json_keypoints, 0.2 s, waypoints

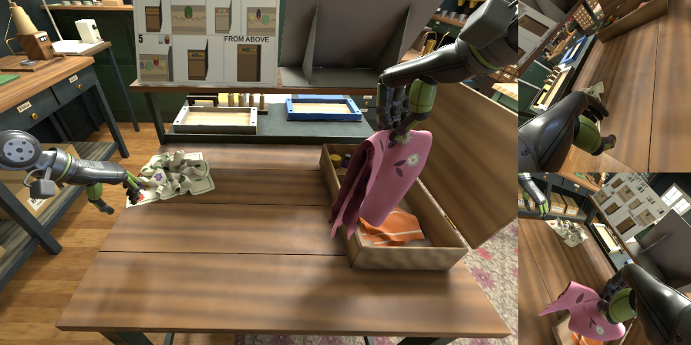R 449 -196 341, 1 1 -100, 86 51 1, 0, tips 13 33 123, 21 47 125, 2 47 126, -13 47 122, -28 49 109. L 496 338 109, 1 0 -100, -66 75 0, 36, tips 15 -21 124, 21 -72 125, 4 -72 125, -13 -73 122, -28 -74 109. Base. Head 0 40. Camera 108 14 538, 76 -1 -65, 0 -100 1
{"right": {"points": [447.8, -197.0, 460.8, 440.5, -200.8, 340.7, 457.7, -190.6, 341.0], "thumb": [12.8, 33.1, 123.0], "index": [21.2, 47.1, 124.6], "middle": [2.2, 47.2, 125.5], "ring": [-12.8, 46.6, 121.8], "little": [-27.9, 49.2, 109.4]}, "left": {"points": [494.5, 337.7, 229.0, 477.3, 359.4, 108.9, 514.3, 317.0, 109.1], "thumb": [15.2, -20.9, 124.3], "index": [21.1, -72.0, 124.9], "middle": [4.0, -72.4, 125.2], "ring": [-12.5, -72.8, 121.7], "little": [-27.8, -74.5, 109.0]}, "base": [0.0, 0.0, 0.000], "head": [-0.001, 0.699]}

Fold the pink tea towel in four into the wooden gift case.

{"right": {"points": [448.9, -231.2, 459.6, 441.0, -234.4, 339.5, 459.2, -226.1, 339.7], "thumb": [18.3, 60.4, 112.0], "index": [19.0, 31.6, 116.9], "middle": [4.9, 39.8, 121.2], "ring": [-12.8, 46.5, 121.8], "little": [-27.8, 49.2, 109.4]}, "left": {"points": [494.5, 337.8, 229.0, 477.3, 359.5, 108.9, 514.3, 317.2, 109.1], "thumb": [14.9, -20.6, 124.0], "index": [21.4, -72.4, 124.7], "middle": [4.1, -72.2, 125.1], "ring": [-13.2, -72.8, 121.5], "little": [-27.7, -74.5, 108.9]}, "base": [-0.1, 0.0, 0.000]}
